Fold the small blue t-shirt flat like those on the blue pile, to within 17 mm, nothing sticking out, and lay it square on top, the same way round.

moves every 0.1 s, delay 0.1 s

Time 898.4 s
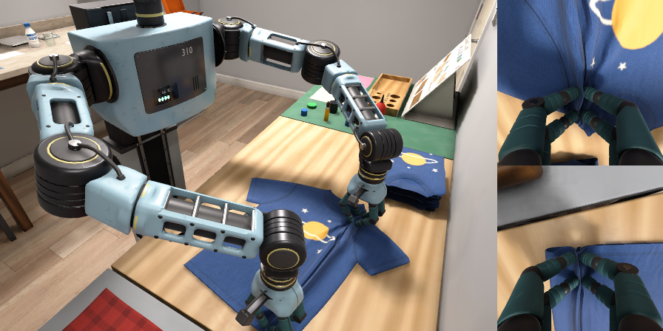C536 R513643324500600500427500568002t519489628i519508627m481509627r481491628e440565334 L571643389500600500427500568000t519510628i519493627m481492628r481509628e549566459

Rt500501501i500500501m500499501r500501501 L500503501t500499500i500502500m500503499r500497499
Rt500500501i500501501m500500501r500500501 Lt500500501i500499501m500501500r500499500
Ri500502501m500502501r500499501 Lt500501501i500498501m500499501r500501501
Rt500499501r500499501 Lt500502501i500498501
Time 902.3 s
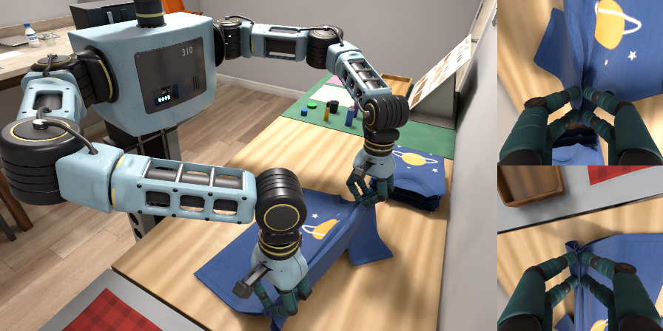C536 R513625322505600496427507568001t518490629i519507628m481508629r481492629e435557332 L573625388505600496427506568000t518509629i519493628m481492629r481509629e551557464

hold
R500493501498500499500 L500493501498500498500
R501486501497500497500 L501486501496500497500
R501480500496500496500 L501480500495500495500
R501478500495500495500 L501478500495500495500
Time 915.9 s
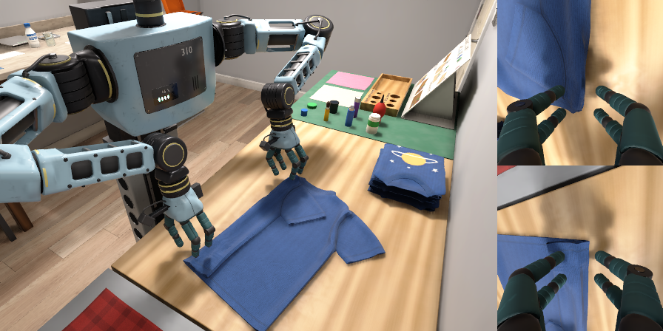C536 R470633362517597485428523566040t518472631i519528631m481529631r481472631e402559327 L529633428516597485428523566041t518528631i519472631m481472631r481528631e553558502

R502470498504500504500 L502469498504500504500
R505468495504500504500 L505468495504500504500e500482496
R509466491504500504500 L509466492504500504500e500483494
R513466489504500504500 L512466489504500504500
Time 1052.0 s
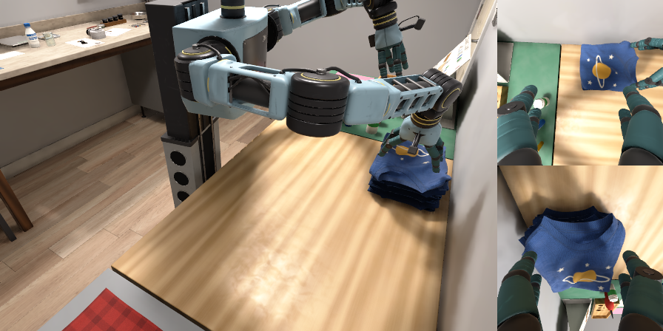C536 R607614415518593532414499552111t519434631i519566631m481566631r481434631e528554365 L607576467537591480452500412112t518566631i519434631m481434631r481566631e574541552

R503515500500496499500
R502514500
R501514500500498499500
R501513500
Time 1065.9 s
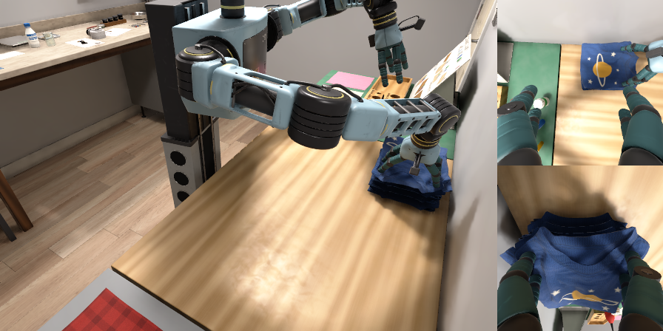C536 R610625415518593533412500548111t518432631i519568630m481566631r481434631e530561368 L607576467537591480452500412112t518566631i519434631m481434631r481566631e574541552

hold
R499499500501500501500t500502501i500498501
R499498500502500504500
R500497499503500506500
R501498499504500508500t500502501i500498501
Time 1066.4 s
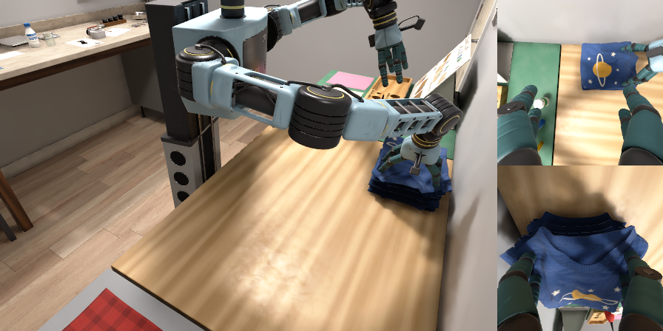C536 R610625414516593534412498548111t518432631i519567631m481566631r481434631e530561368 L607576467537591480452500412112t518566631i519434631m481434631r481566631e574541552

R500499500504500507500t500503501i500499500
R500501500
hold
Rt501504501
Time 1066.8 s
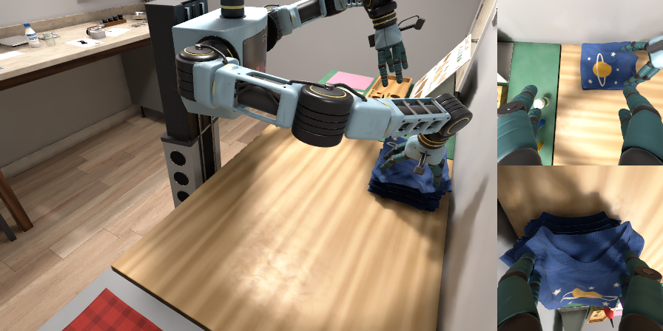C536 R610624414510593536413491548111t518432630i519566631m481566631r481434631e532561371 L607576467537591480452500412112t518566631i519434631m481434631r481566631e574541552

R498502500
Rt501504502
R497501501
Rt501505502
R496502501
R495502502
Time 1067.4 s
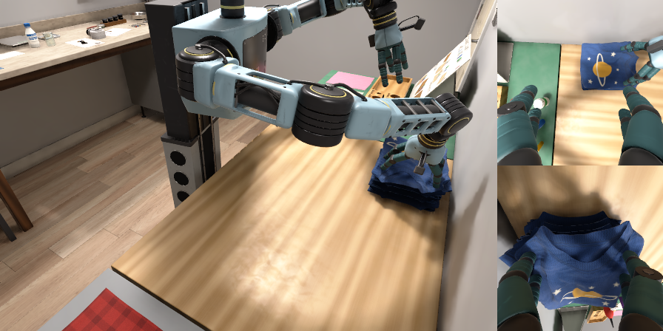C536 R610624414510593536413491548111t518432631i519566631m481566631r481434631e532561371 L607576467537591480452500412112t518566631i519434631m481434631r481566631e574541552

R495501502
R494501502t501506502
R494501502
R494501502
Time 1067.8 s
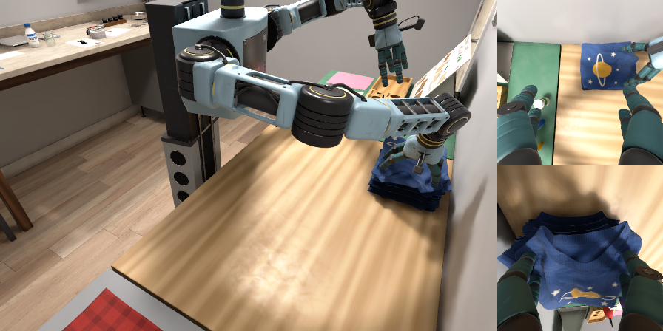C536 R610624415510593537413491548111t519433631i519566631m481566631r481434631e532561371 L607576467537591480452500412112t518566631i519434631m481434631r481566631e574541552

Rt500505502
hold
hold
R498502501
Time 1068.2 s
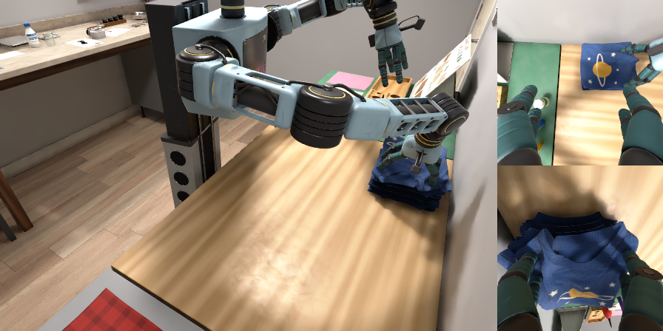C536 R609624415510592537413491548111t519434631i519566631m481566631r481434631e531561370 L607576467537591480452500412112t518566631i519434631m481434631r481566631e574541552

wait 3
R498500501499500497500
R497500501497500494500
R496501501496500492500t500504502
R496502501496499491500
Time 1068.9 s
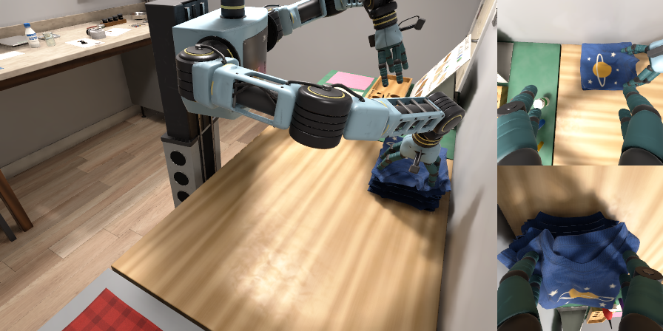C536 R608624415514593535412495548111t519436632i519566631m481566631r481434631e530561369 L607576467537591480452500412112t518566631i519434631m481434631r481566631e574541552

R497501501497499493500t500501501
R498501501t500499500
R499501500t500497499
R501501499t500497498
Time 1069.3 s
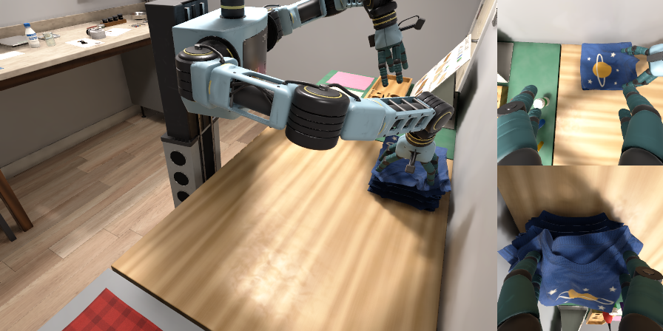C536 R608625416520593532412503547111t519437633i519566631m481566631r481434631e528560366 L607576467537591480452500412112t518566631i519434631m481434631r481566631e574541552

R502501498
R502500498
R502500498t500499500
R502500498i500498501
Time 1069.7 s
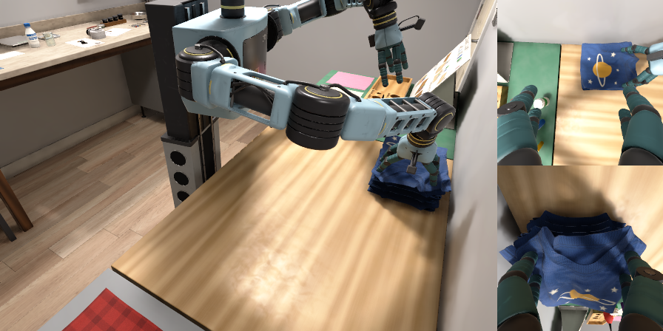C536 R609625415520593532412503547111t519435631i519568630m481567631r481434631e529560367 L607576467537591480452500412112t518566631i519434631m481434631r481566631e574541552

R503500498
Ri500497502
R502500499i500496502
hold
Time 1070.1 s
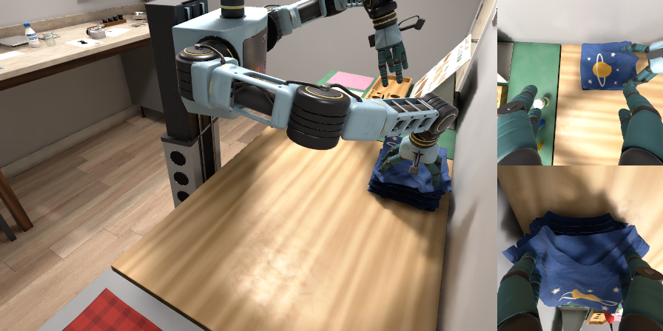C536 R610625415520593532412502547111t519434631i519568630m481567631r481434631e529560367 L607576467537591480452500412112t518566631i519434631m481434631r481566631e574541552

Ri500495502
hold
Ri500494502
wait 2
R499498500
R499495500
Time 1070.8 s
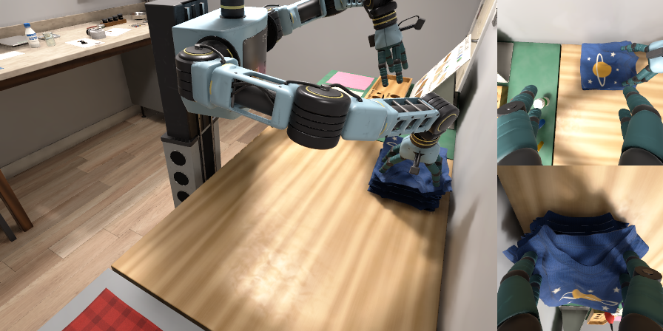C536 R610625415520593532412502547111t519434631i519566631m481567631r481434631e530560368 L607576467537591480452500412112t518566631i519434631m481434631r481566631e574541552

R499492500i500495501
R498489500
R498486500i500501500
R498483500i500503499
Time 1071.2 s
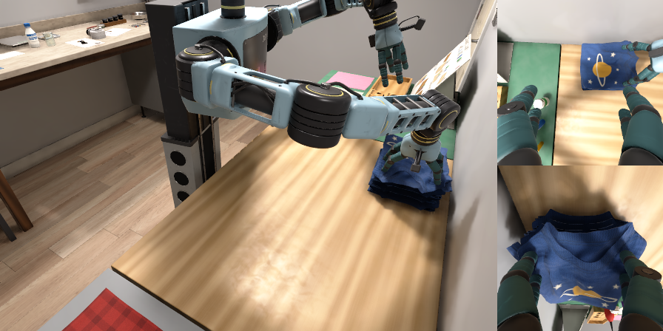C536 R610623414520593532412503547111t519434631i519562632m481567631r481434631e529559367 L607576467537591480452500412112t518566631i519434631m481434631r481566631e574541552

R498481500i500504499
R498479499
R497478497
R497477496
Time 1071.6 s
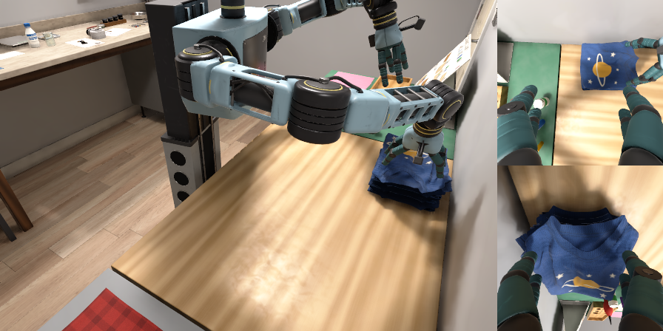C536 R610616414520593532412503547111t519434631i519566631m481567631r481434631e529556366 L607576467537591480452500412112t518566631i519434631m481434631r481566631e574541552

R497478495
R497480496
R497485497
hold
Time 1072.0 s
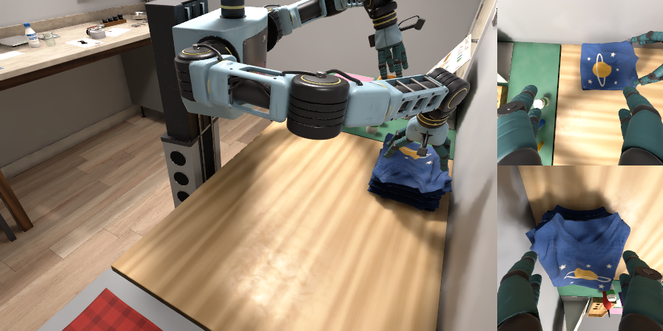C536 R609610413520593532412503547111t519434631i519566631m481567631r481434631e528554365 L607576467537591480452500412112t518566631i519434631m481434631r481566631e574541552

hold
hold
hold
R503501498501500502500
R507502497502500503500
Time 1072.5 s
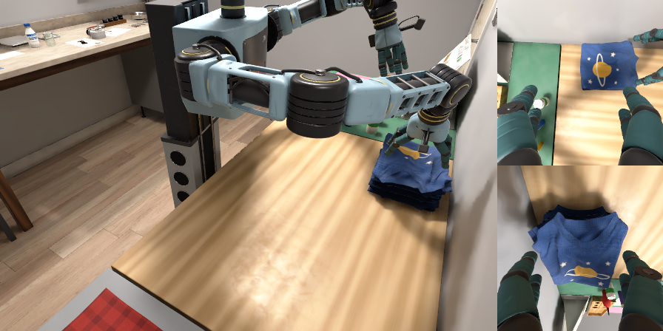C536 R609609413520593532412503547111t519434631i519566631m481567631r481434631e527553365 L607576467537591480452500412112t518566631i519434631m481434631r481566631e574541552

R510504496503500505500
R512505496503501505500
R512507496503501505500
R511508496503501505500
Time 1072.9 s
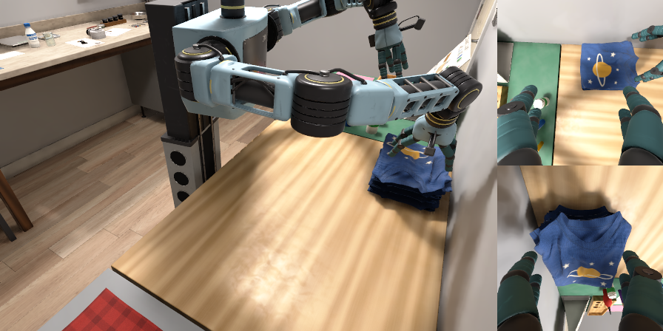C536 R612610412516593534412498547111t519434631i519566631m481567631r481434631e530555368 L607576467537591480452500412112t518566631i519434631m481434631r481566631e574541552

R509510497502500504500
R506512498502500503500
R504514499501500502500
R503514500
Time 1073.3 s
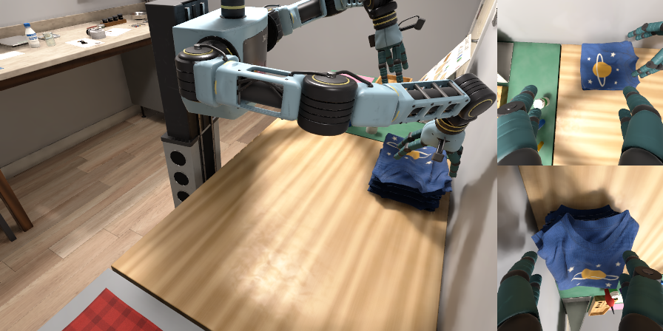C536 R615613411511592537412492547111t519434631i519566631m481567631r481434631e534557374 L607576467537591480452500412112t518566631i519434631m481434631r481566631e574541552

R502514500501500501500
R502514501
R501513501
R500511501
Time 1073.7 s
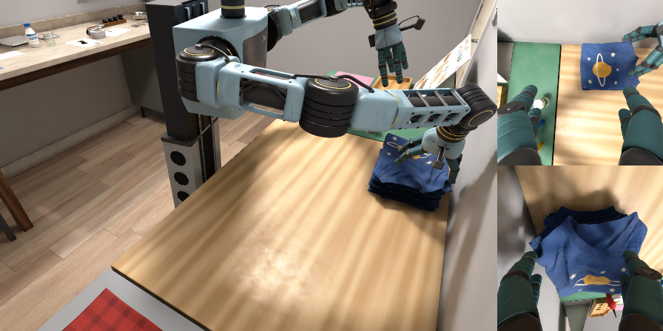C536 R617618411510592538412490547111t519434631i519566631m481567631r481434631e536561378 L607576467537591480452500412112t518566631i519434631m481434631r481566631e574541552

R499508500
hold
hold
hold
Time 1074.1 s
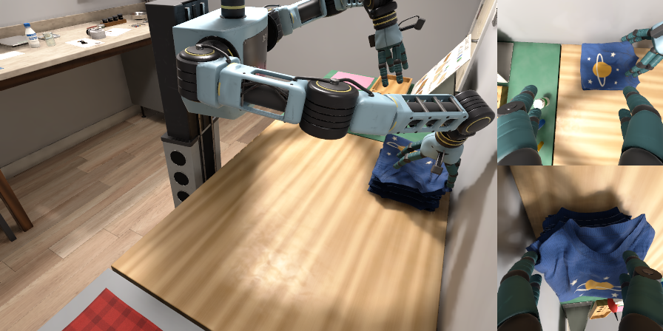C536 R617621411510592538413490547111t519434631i519566631m481567631r481434631e536562378 L607576467537591480452500412112t518566631i519434631m481434631r481566631e574541552

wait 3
R498501500
R498502500
R498503500
R498504500
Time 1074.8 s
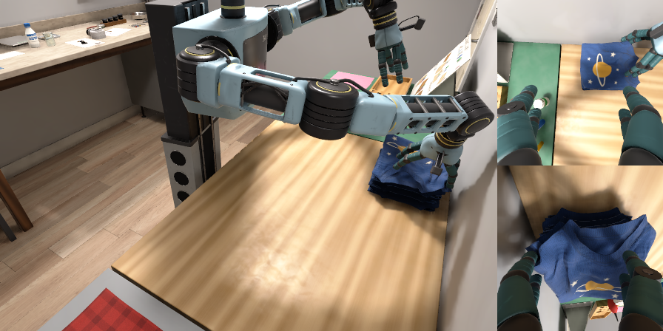C536 R617621411510592538413490547111t519434631i519566631m481567631r481434631e536562378 L607576467537591480452500412112t518566631i519434631m481434631r481566631e574541552

R498504501
R498504501
R498504500
R498504500
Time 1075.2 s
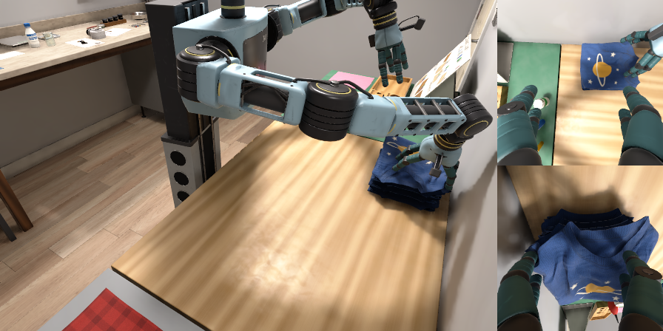C536 R617623411510592538413490547111t519434631i519566631m481567631r481434631e536563378 L607576467537591480452500412112t518566631i519434631m481434631r481566631e574541552

hold
hold
hold
R499499500
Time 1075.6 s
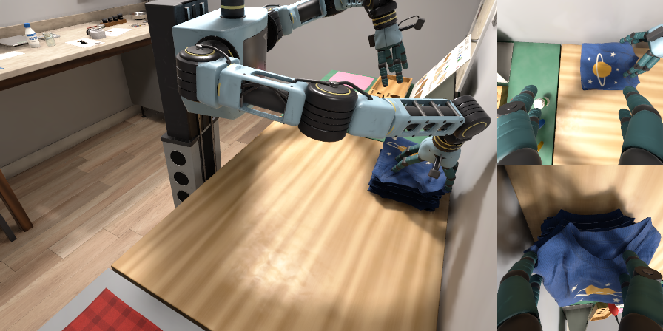C536 R617624411510592538412490547111t518434631i519566631m481567631r481434631e536563378 L607576467537591480452500412112t518566631i519434631m481434631r481566631e574541552

hold
hold
R498500500
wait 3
R497500501
R496500501t500501499
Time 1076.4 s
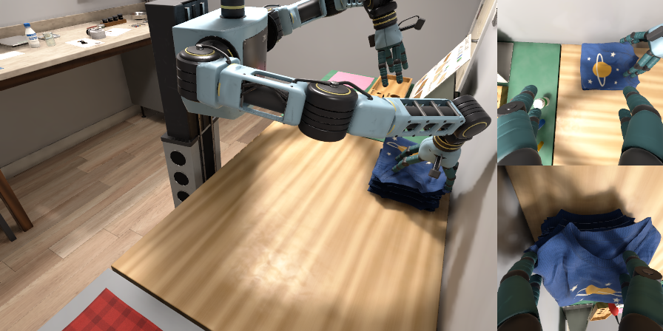C536 R617623411510592538412490547111t518434631i519566631m481567631r481434631e536563378 L607576467537591480452500412112t518566631i519434631m481434631r481566631e574541552

R495500502
R495500502
R494499502
R494499502t500502501
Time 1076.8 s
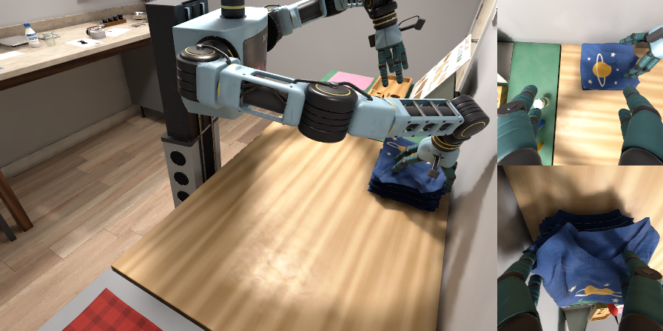C536 R616624412510592538412490547111t518433630i519566631m481567631r481434631e535563377 L607576467537591480452500412112t518566631i519434631m481434631r481566631e574541552

R495500501
R495500502t501502502
R495500502
hold
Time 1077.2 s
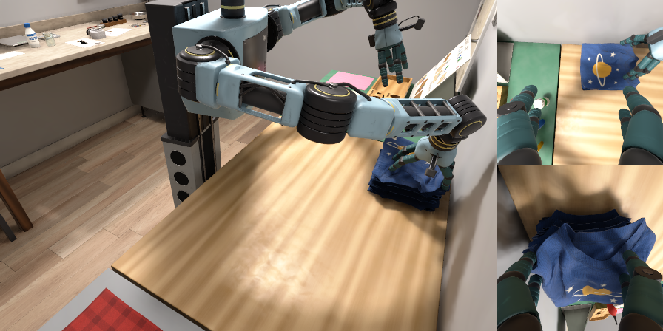C536 R615624412510592538412490547111t518433630i519566631m481567631r481434631e535563376 L607576467537591480452500412112t518566631i519434631m481434631r481566631e574541552

R496500501
hold
hold
Rt500503502
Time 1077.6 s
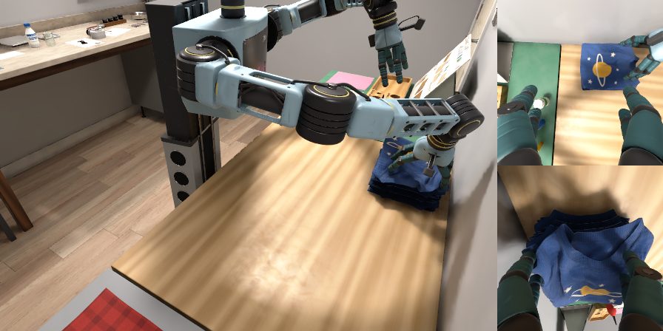C536 R614624412510592538412490547111t519433631i519566631m481567631r481434631e534562375 L607576467537591480452500412112t518566631i519434631m481434631r481566631e574541552

Rt500504502
hold
Rt500504501
hold
R499499500500500500500
R498497499
R498494499500500501500
R498491498
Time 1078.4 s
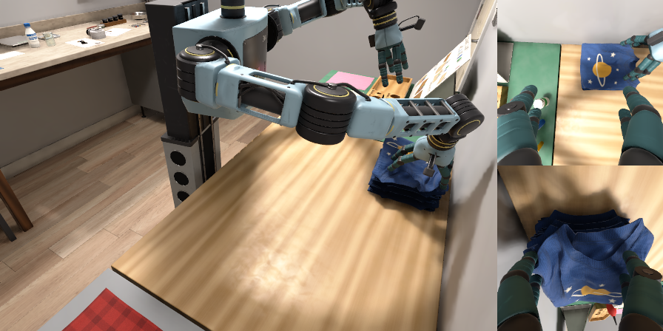C536 R614623412510592537412491547111t519435632i519566631m481567631r481434631e534562375 L607576467537591480452500412112t518566631i519434631m481434631r481566631e574541552

R498487498t500501500
R498484497t500499499
R497481497499500500500t500497499
R496477499497500500500
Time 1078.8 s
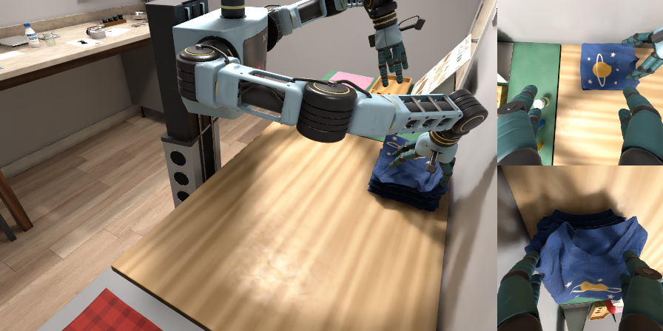C536 R614620412510592537413490548111t519437632i519566631m481567631r481434631e534561374 L607576467537591480452500412112t518566631i519434631m481434631r481566631e574541552

R494473501495500500500
R491471502493500500500
R490470504491499500500
R490472505491499500500
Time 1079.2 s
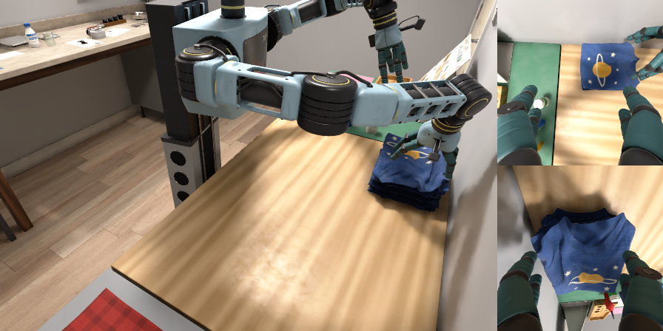C536 R613613411510594533413492548111t519434631i519566631m481567631r481434631e533556373 L607576467537591480452500412112t518566631i519434631m481434631r481566631e574541552

R490474505492499500500
R491477505493500500500
R491480504494500500500
R492483504494500500500
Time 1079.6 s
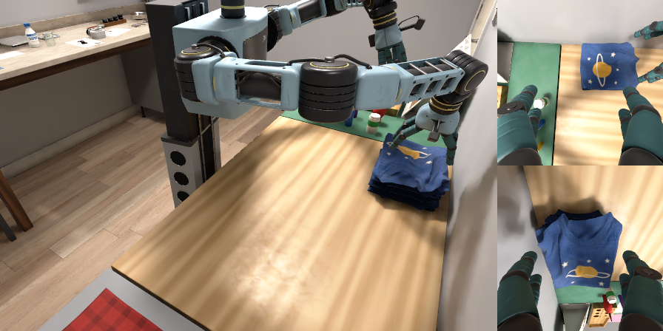C536 R610604413510596525412497548111t519434631i519566631m481567631r481434631e533550373 L607576467537591480452500412112t518566631i519434631m481434631r481566631e574541552

R493486504495500500500
R495490503
hold
hold
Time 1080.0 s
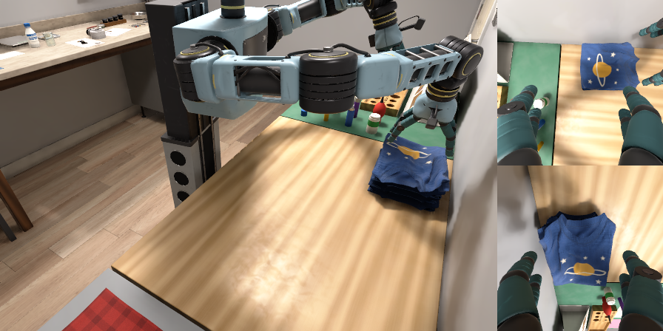C536 R609600414510598519412499548111t519434631i519566631m481567631r481434631e532547373 L607576467537591480452500412112t518566631i519434631m481434631r481566631e574541552

hold
hold
R489494498
R480489496
R470484494
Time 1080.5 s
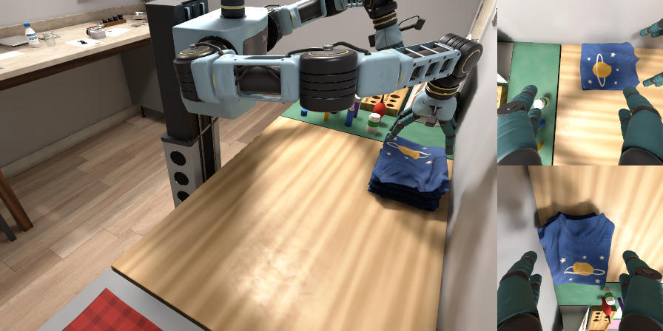C536 R608599414510598519412499548111t519434631i519566631m481567631r481434631e532546373 L607576467537591480452500412112t518566631i519434631m481434631r481566631e574541552

R463482492
R458482491
R455482491500499501500
R453484490
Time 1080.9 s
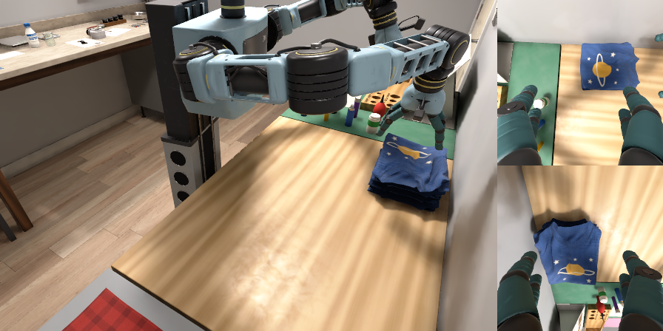C536 R598594412510598519412500548111t519434631i519566631m481567631r481434631e525543364 L607576467537591480452500412112t518566631i519434631m481434631r481566631e574541552

R451485490
R450487490
R450488490
R451490490
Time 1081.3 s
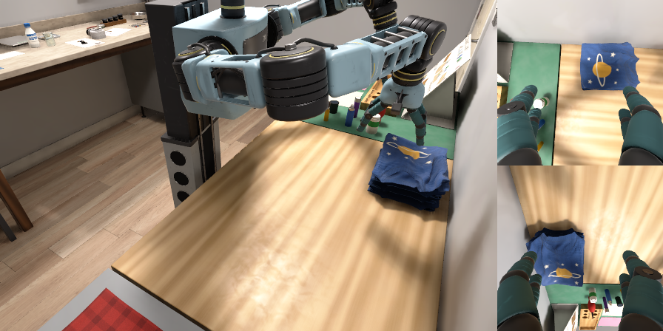C536 R584589409510598519412500548111t519434631i519566631m481567631r481434631e515541355 L607576467537591480452500412112t518566631i519434631m481434631r481566631e574541552

R454492491e466497481
R458494491
R463496493
R474498495
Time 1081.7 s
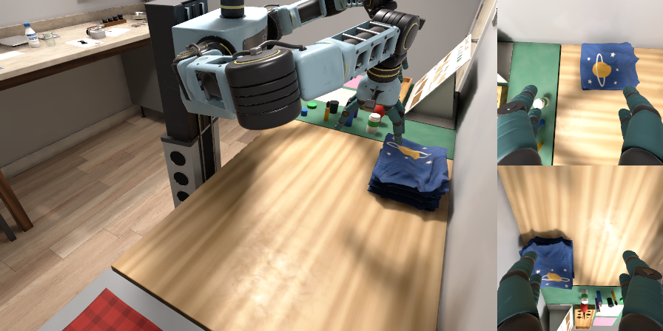C536 R568586406510598519412500548111t519434631i519566631m481567631r481434631e502541348 L607576467537591480452500412112t518566631i519434631m481434631r481566631e574541552

hold
hold
R497500500
hold
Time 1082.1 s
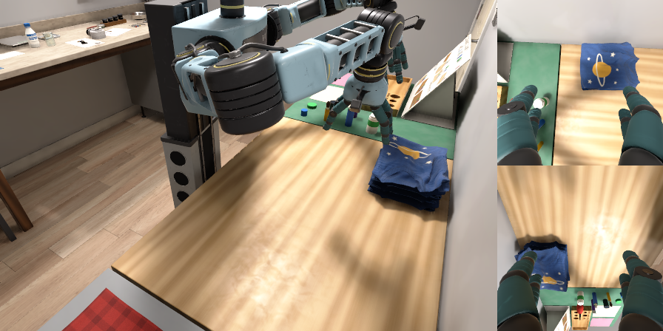C536 R564586405510598519412500548111t519434631i519566631m481567631r481434631e499541347 L607576467537591480452500412112t518566631i519434631m481434631r481566631e574541552

hold
hold
hold
hold
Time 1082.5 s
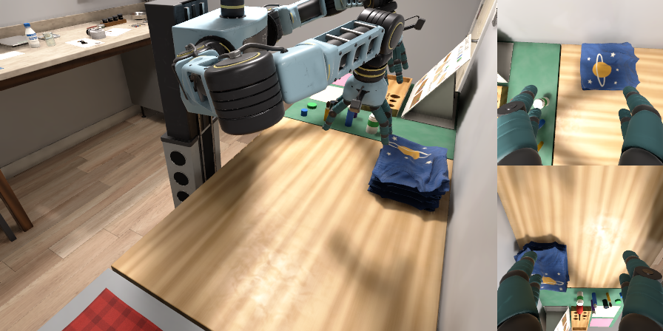C536 R563586405509598519412499548111t519434631i519566631m481567631r481434631e499541346 L607576467537591480452500412112t518566631i519434631m481434631r481566631e574541552

hold
hold
hold
hold
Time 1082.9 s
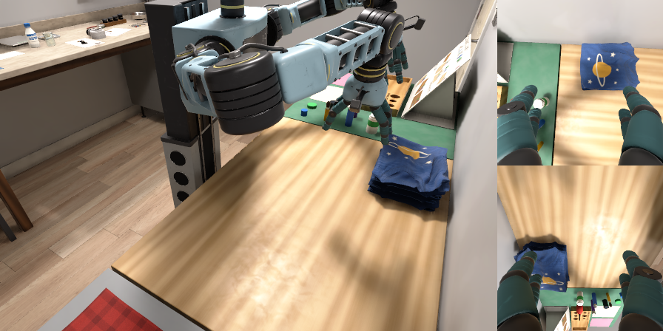C536 R563586405509598519412499548111t519434631i519566631m481567631r481434631e499541346 L607576467537591480452500412112t518566631i519434631m481434631r481566631e574541552

done
